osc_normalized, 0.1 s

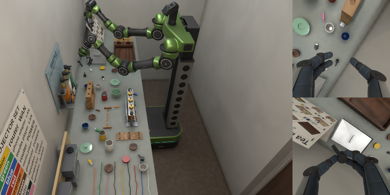R 723 -498 313, 0 0 -100, -60 80 0, 14, tips 0 -16 145, 12 15 146, -12 15 146. L 728 32 222, 4 2 -100, 92 39 4, 42, tips 0 30 146, 12 -29 146, -12 -29 147. Base. Camera 455 1545 1288, -13 -71 -69, -99 11 7

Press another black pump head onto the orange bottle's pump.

[0.000, 0.000, 0.000, 0.000, 0.000, 0.000, 1.00, 0.000, 0.000, 0.000, 0.000, 0.000, 0.000, 0.000, 0.000, 0.000, 0.044, -0.121, -0.117, -0.032, 0.017, -0.058, 0.34, 0.000, 0.000, 0.000, 0.000, 0.000, 0.000, 0.000, 0.000, 0.000, 0.000, 0.000, 0.000]
